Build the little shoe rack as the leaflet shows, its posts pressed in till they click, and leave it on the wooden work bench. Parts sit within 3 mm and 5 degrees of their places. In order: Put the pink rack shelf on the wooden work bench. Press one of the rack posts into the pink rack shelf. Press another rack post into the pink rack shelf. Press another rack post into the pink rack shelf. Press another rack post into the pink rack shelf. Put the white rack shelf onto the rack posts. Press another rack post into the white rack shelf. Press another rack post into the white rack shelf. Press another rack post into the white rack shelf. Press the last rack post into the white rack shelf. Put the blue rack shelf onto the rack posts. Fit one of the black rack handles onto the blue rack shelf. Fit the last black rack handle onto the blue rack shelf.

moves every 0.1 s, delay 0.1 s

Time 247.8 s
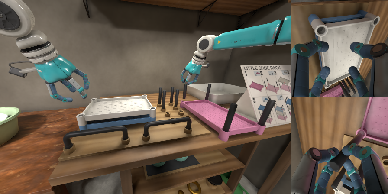C519 R562528396484588545453533418014t500489623i515500623m500517623r488500622e609477312 L441524331509587548414482549050t500532623i532500623m500468623r468500623e387466254 E479520

R501509498t501513493i476502485m503476485r515502492
R500508498t501513493i476502485m503476485r514502492
R500508499t501513493i476502485m503476485r514502492
R500506499t501513493i476502485m504476485r514503492
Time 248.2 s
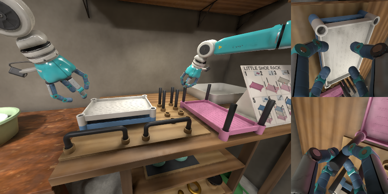C519 R562532396483587547452535419014t500489623i515500623m500517623r488500622e610479311 L441524331509587548414482549050t500532623i532500623m500468623r468500623e387466254 E479520

R500503499t501513493i476502485m504475485r514503492
Rt501513493i476502485m504475485r514503493
Rt501513493i476502485m504475485r514503493
Rt501512493i476502485m504475485r514503493
R501499499t501512494i476502485m504475485r514503493
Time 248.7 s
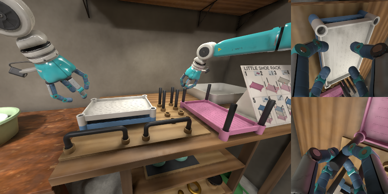C519 R562533396483587547452535419014t500489623i515500623m500517623r488500622e610480311 L441524331509587548414482549050t500532623i532500623m500468623r468500623e387466254 E479520

R501503499t501512494i476503485m504475485r514503493
R501507500t501512494i476503485m504475485r514503493
R500509500t501512493i476503484m504475484r514503493
R500508499t501513493i476503484m504475484r514503493
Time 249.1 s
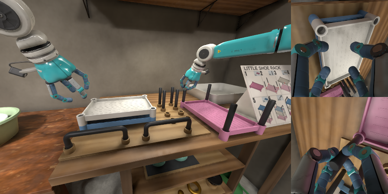C519 R562536396483587547452535419014t500489623i515500623m500516623r487500622e610481311 L441524331509587548414482549050t500532623i532500623m500468623r468500623e387466254 E479520

R500507499t501513493i476503485m504475485r514503493
R501510499t501514492i474503483m504473483r517503491
R500511499t501516490i472503480m504472481r520503488
R500510499499500499500t501518489i471503480m504470479r522503486
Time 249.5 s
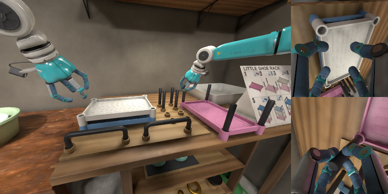C519 R562537396482586548452535420014t500489623i515500623m500516623r487500622e610482311 L441524331509587549414482549050t500532623i532500623m500468623r468500623e387467254 E479520

Rt501518489i471503480m504470479r522503486
Rt500520487i472500481m500471481r526500482
hold
R501506499
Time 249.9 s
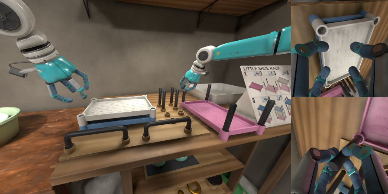C519 R562537396483586548452535419014t500489623i515500623m500516623r487500622e610482312 L441524331509587549414482549050t500532623i532500623m500468623r468500623e387467254 E479520

R501502499
R500498500
R500495500
R502492500
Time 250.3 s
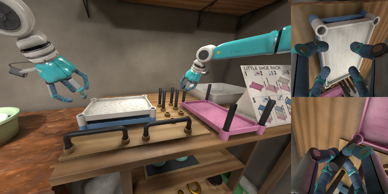C519 R562536396483587547453534419013t500490623i515500623m500516623r488500622e610481311 L441524331509587548414482549050t500532623i532500623m500468623r468500623e387466254 E479520

R504489500r524500484
hold
hold
R501499500
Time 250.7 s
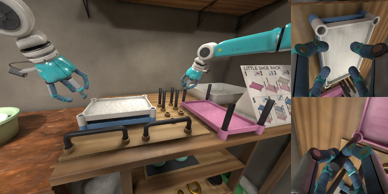C519 R563534396483587547453535419013t500490623i515500623m500516623r488500622e611480311 L441524331509587548414482549050t500532623i532500623m500468623r468500623e387466254 E479520

hold
hold
hold
R499498499
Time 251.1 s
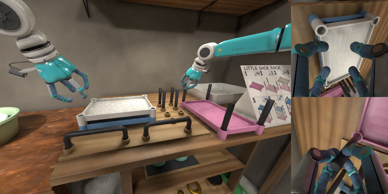C519 R563534396483587547453535419013t500490623i515500623m500516623r488500622e611480311 L441524331509587548414482549050t500532623i532500623m500468623r468500623e387466254 E479520

R497498498
R496498498t500516490i474500483m501473483r520500487
R495498498m501474484r520501488
R497495499m501474484
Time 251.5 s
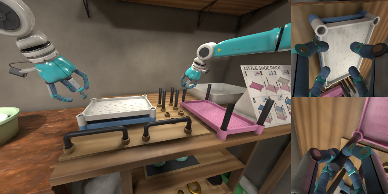C519 R562534396483587547453535419013t500490622i515500623m500516623r488500622e610480311 L441524331509587548414482549050t500532623i532500623m500468623r468500623e387466254 E479520

R499491499m501474484r520501488
R500486499
R500485499
R501487499
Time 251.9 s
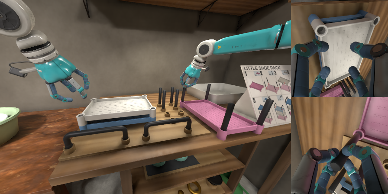C519 R561529396483587547453535419013t500490622i515500623m500516623r488500622e610478311 L441524331509587548414482549050t500532623i532500623m500468623r468500623e387466254 E479520

R501492499m501474484r520501488
R500495499i474501483m501474484r520501488
Ri474501483m501474484r520501488
Ri474501483m501473484r520501488
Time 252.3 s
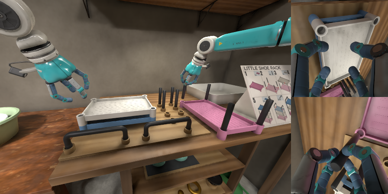C519 R562527395483587547453535419013t500490622i515500623m500516623r488500622e610477311 L441524331509587548414482549050t500532623i532500623m500468623r468500623e387466254 E479520

Ri474501483m501473484r519501488
R501499500i474501483m501473483r519501488
R501500502497500499500t500512493i478501486m502477486r515501491
R501501503495500499500i478501486m502477486r515501491
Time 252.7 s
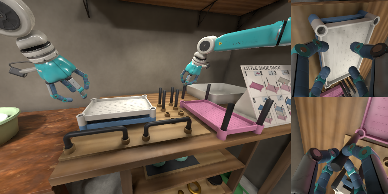C519 R562528396484587546453534419013t500490622i515500623m500517623r488500622e609478312 L441524331509587548414482549050t500532623i532500623m500468623r468500623e386466254 E479520

R500500503495500499500i478501486m502477486r515501491
R500501502496500498500i478501486m502477486r516501491
R501501501497500499500i478501486m502477486r516501491
R501503500i478501486m502477486r515502491
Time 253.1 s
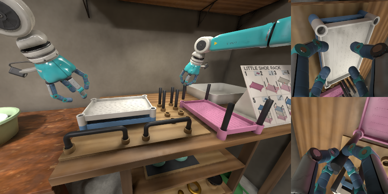C519 R562529397485590540453529417013t500490622i515500623m500517623r488500622e605478314 L441524331509587548414482549050t500532623i532500623m500468623r468500623e387466254 E479520

R501504499500500500500i478502486m502477486r515502491
R500506499i478502486m502477486r515502491
R500506499i478502486m502477486r515502491
R501507499i477502486m502477486r515502492
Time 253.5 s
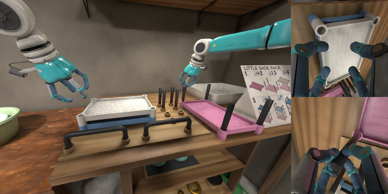C519 R562532397485591540453529417013t500490622i515500623m500517623r488500622e605479314 L441524331509587548414482549050t500532623i532500623m500468623r468500623e387466254 E479520

R501507499t501512493i477502486m502477486r515502492
R500507499t501512493i477502486m502477486r515502492
R500505499t501512493i477502486m502477486r515502492
R500503499t501512493i477502486m502477486r515502492
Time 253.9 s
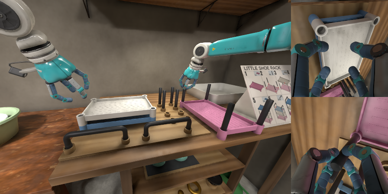C519 R562535397485590540453529417013t500490622i515500623m500517623r488500622e605481314 L441524331509587548414482549050t500532623i532500623m500468623r468500623e387466254 E479520

Rt501512493i477502486m502477486r515502492
Rt501512493i477502486m502477486r515502492
Rt501512493i477502486m502477486r515502492
Rt501512493i477502486m502476486r515502492
Ri477502486m502476486r515502492
R501499499i477502486m503476486r515502492
R501500499i477502486m503476486r515502492
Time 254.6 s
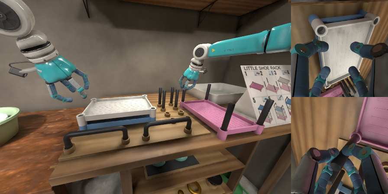C519 R562536397485590540453529417013t500490622i515500623m500517623r488500622e605481314 L441524331509587548414482549050t500532623i532500623m500468623r468500623e387466254 E479520

Ri477502486m503476486r515502492
R500499499t501512493i477502485m503476485r515502492
R500499499i477502485m503476485r515502492
Ri477502485m503476485r515502492
Ri477502485m503476485r514502492
R500500499i477502485m503476485r514502492
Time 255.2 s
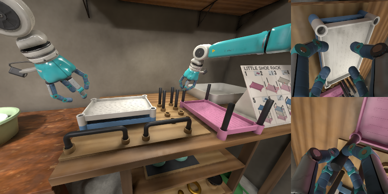C519 R562536397485590540453529417013t500490622i515500623m500516623r488500622e605481314 L441524331509587548414482549050t500532623i532500623m500468623r468500623e387466254 E479520

R500502499t501512494i477502485m503476486r514502493
Rt501512494i477502485m503476486r514502493
Rt501514492i475502483m503474483r517503490
Rt501516491i472502481m503471481r520503488
Rt501518489i470502478m503469478r523502486
Rt501517489i470502478m503469479r522503486
R501505500t501517489i470502478m503470479r522503486
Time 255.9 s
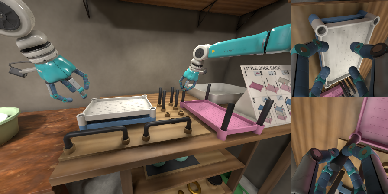C519 R562537397485590540453529417013t500490623i514500623m500516623r488500622e605482314 L441524331509587548414482549050t500532623i532500623m500468623r468500623e387466254 E479520

R500509500t501517489i471502478m503470479r522503486
R500512499i471502479m503470479r522503487
R501515499t501517489i471502479m503470479r522503486
Rt500519488i473500482m500471482r525500483
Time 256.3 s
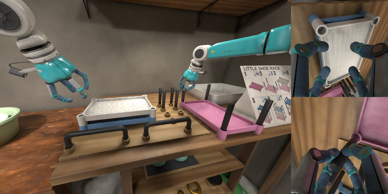C519 R562537398485590541453530417013t500490623i514500622m500517623r488500622e605482314 L441524331509587549414482549050t500532623i532500623m500468623r468500623e387467254 E479520

R501515499
hold
hold
R502509499
R502504499
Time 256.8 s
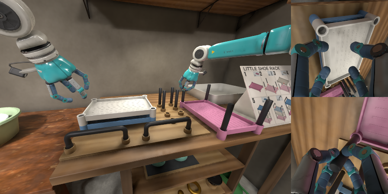C519 R562537398485590541453530417013t500490622i514500622m500517623r488500622e605482314 L441524331509587549414482549050t500532623i532500623m500468623r468500623e387467254 E479520

R501500500
R500498500
R500498499
R500498499t500516490i475500484m500474484r521500486
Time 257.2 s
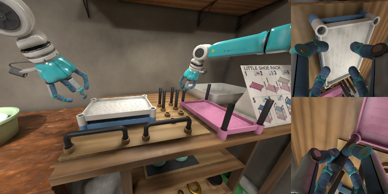C519 R562536397485591540453529416013t500491622i515500623m500517623r489500622e605482314 L441524331509587548414482549050t500532623i532500623m500468623r468500623e387466254 E479520

Rt500513492i479500488m500478488r516500490
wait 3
R501497499
hold
R500497500
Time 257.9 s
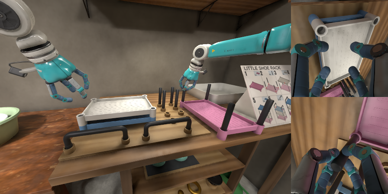C519 R562536397485591540453529417013t500490622i515500623m500517623r488500622e605481314 L441524331509587548414482549050t500532623i532500623m500468623r468500623e387466254 E479520

hold
R500498499
hold
hold
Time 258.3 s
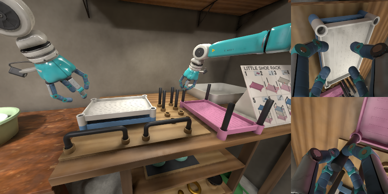C519 R562536397485591540453529417013t500490622i515500623m500517623r488500622e605481314 L441524331509587548414482549050t500532623i532500623m500468623r468500623e387466254 E479520

R500492499
R500485499
R500474499
R501466499
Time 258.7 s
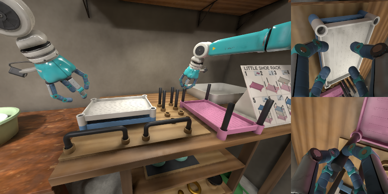C519 R562532397485591540453529417013t500490622i515500623m500517623r488500622e605479314 L441524331509587548414482549050t500532623i532500623m500468623r468500623e387466254 E479520

R501456499
R500448499e499475501
R500445499
R501449499
